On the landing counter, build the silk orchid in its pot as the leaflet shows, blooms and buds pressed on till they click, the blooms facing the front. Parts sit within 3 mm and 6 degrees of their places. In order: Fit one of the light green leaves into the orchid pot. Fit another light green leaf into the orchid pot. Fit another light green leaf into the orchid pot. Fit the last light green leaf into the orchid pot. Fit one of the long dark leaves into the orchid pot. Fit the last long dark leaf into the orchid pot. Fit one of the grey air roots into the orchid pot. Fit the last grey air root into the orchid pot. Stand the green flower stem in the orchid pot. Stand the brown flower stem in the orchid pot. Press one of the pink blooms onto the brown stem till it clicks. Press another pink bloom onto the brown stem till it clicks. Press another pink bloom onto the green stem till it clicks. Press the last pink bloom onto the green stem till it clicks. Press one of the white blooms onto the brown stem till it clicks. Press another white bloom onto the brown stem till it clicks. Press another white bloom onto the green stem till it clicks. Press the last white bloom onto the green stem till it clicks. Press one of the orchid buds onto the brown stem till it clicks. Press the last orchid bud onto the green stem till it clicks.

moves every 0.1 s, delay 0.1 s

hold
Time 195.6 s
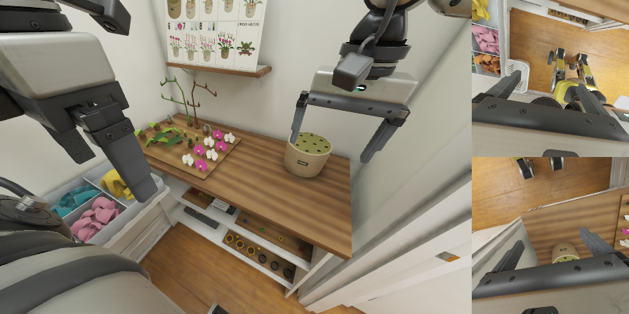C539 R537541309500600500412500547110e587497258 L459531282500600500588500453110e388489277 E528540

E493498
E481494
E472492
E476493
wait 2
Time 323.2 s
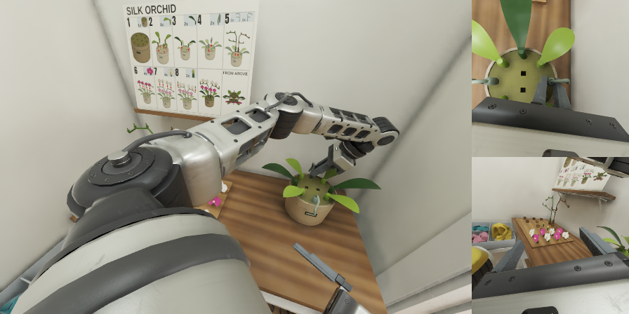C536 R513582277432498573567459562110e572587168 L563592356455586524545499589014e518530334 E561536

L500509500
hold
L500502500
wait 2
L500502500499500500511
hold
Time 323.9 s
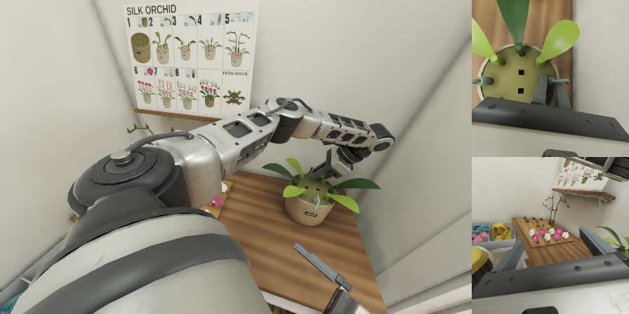C536 R513582277432498573567458562110e572587168 L563596356455586524545499589014e519532334 E561536

hold
hold
hold
hold
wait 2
L505494499
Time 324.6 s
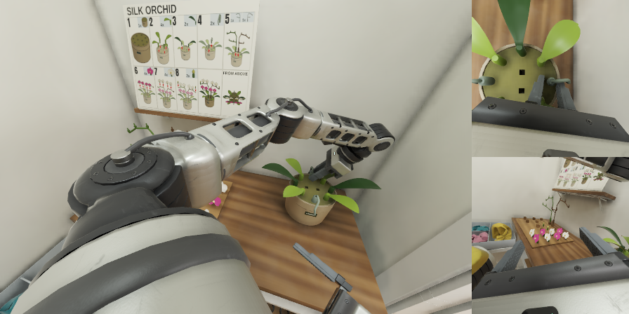C536 R513582277432498573567458562110e572587168 L563596356455586523545500589025e519532334 E561536

L508485496500501499500
L507478494500505498500
L501476493499510497500
L494473491498514496500e479478516
L487471488499516496500e469475519
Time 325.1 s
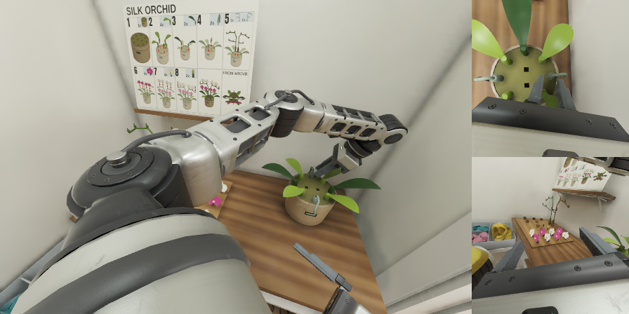C536 R513582277432498573567459562110e572587168 L566588354459587526552499585025e517528335 E561536

L481472486499518496500
L477475487499518496500
L474477489500518496500
L473478489500518497500
L472478489501518497500
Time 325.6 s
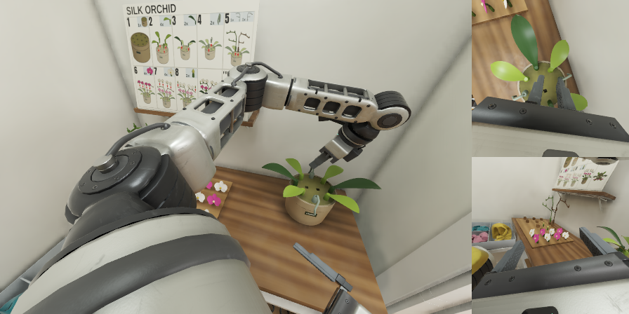C536 R513582277432498573567459562110e572587168 L554572346479590537579494561025e494516346 E561536

L472479490502518497500
L471480489502518498500e462493507
L472481488503518498500e465494504
L475483487503516499500e470497503
L479486488502513499500e475499502
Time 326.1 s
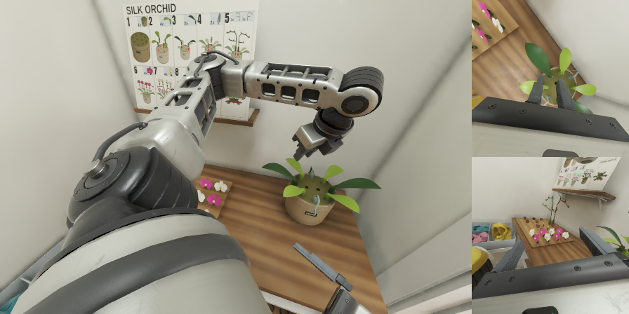C536 R513581277432498573567459562110e572586168 L539561340498589545594487530025e475513350 E561536

L484490491502509500500
L488494494501505501500
L494497497500502502500
L499499499500501501500
hold
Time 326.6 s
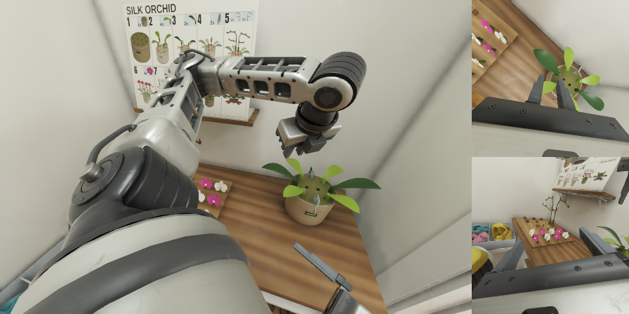C536 R513582277432498573567459562110e572587168 L532557336504588547598487517025e470513350 E561536

hold
hold
B500500504
B500500510
B500500518
B500500525
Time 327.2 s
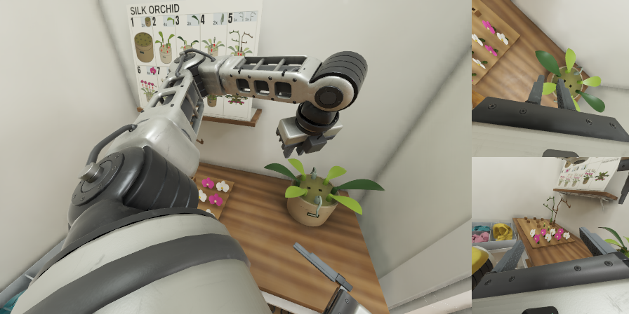C536 R513582277432498573567459562110e572587168 L532557336504588547598487517025e470513350 E561536

L499500500 B500500532
B500500539
L499500501 B500500546
B500500551
B500500557
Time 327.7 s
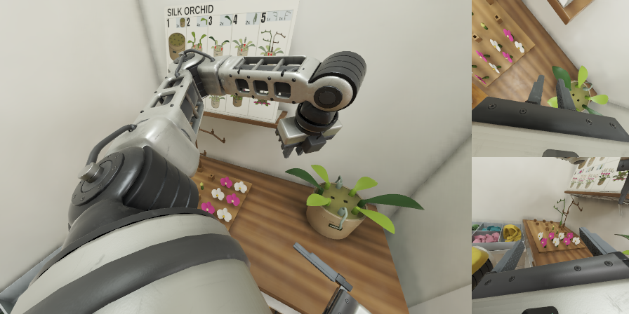C536 R513582277432498573567459562110e571587166 L532557336504588547598486517025e472513350 E561536

R499500500 B500500562
L499500500 B500500567
B500500571
B500500574
B500500577
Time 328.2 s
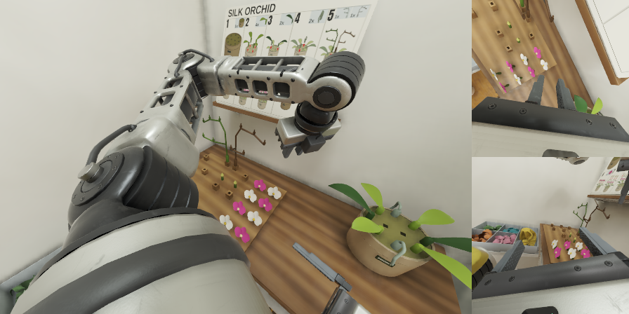C536 R513582277432498573567459562110e572587168 L532557336504588547598486517025e469513350 E561536

B500500580
L500500500500499500500 B500500582
B500500583
B500500583
B500500583
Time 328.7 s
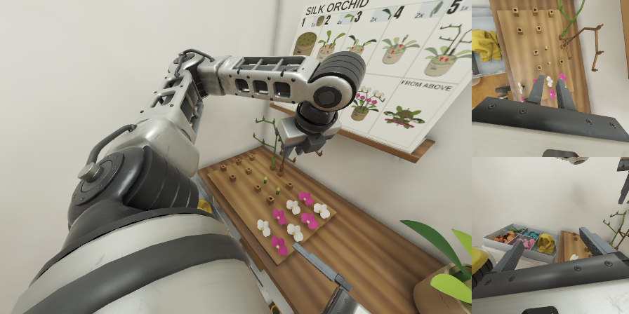C536 R513582277432498573567459562110e570587165 L532557336504588547597486518025e474513350 E561536

B500500582
B500500581
B500500578
B500500575
B500500572
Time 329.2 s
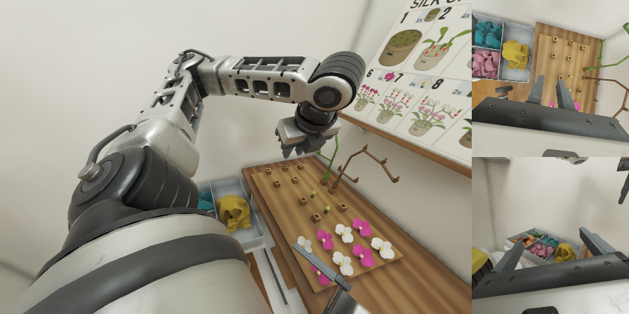C536 R513582277432498573567459562110e571587166 L532557336504588547597486518025e473513350 E561536

B500500568
B500500564
B500500559
B500500553
B500500547
